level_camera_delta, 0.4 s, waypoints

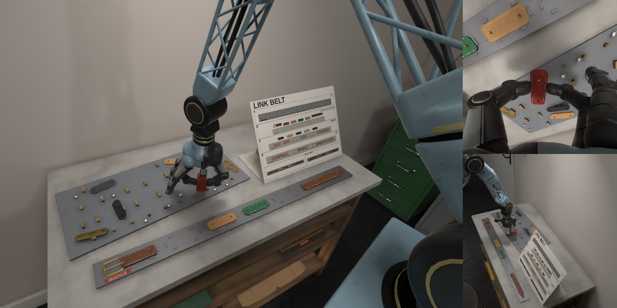R -64 556 592, -6 100 7, -100 -6 -5, 24, tips 0 -27 158, 30 95 176, 0 21 159, -30 95 176. Camera 633, 3 59 81, 100 -6 0

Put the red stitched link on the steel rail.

R494502455501433502485t500506498i500500500m500493497r500500500
